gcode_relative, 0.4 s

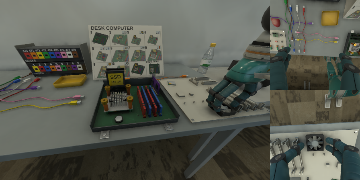R 374 -337 33, 1 0 -100, 1 100 0, 57, tips 0 -38 145, 12 37 146, -12 37 146. L 511 371 313, 0 1 -100, 0 -100 -1, 126, tips 0 75 145, 12 -74 147, -12 -74 147. Base. Head -8 33. Camera 196 -13 234, 83 -12 -54, -14 -99 0

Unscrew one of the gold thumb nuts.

T1 G91 G1 X1.4 Y13.6 Z56.1 A0.0 B0.1 C-0.5 S34.6
T1 M100 (thumb) 0.0 12.3 0.0
T1 M100 (index) 0.0 -12.1 0.0
T1 M100 (middle) 0.0 -12.1 0.0
